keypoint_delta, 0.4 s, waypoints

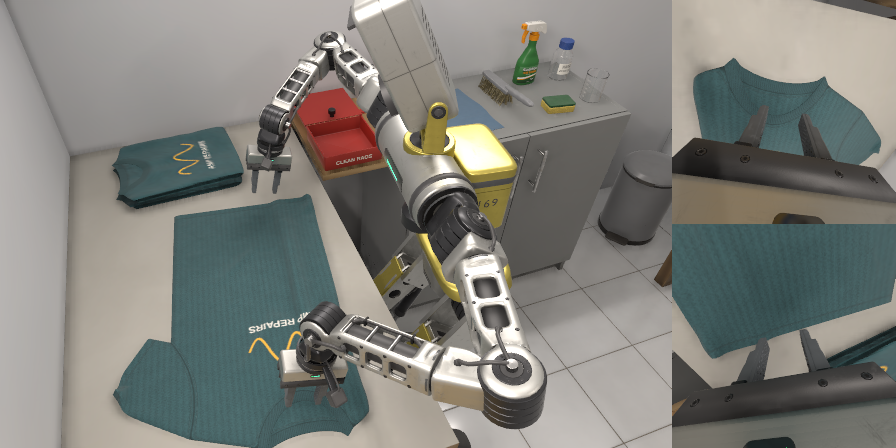R -198 891 1107, -20 98 -5, -96 -21 -20, 44. L -66 890 496, -20 98 -4, -96 -21 -20, 44. Base. Camera 1748, -1 68 73, 100 1 0

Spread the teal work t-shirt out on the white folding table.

R371515471543494510531514508 L369515473532515506543496509
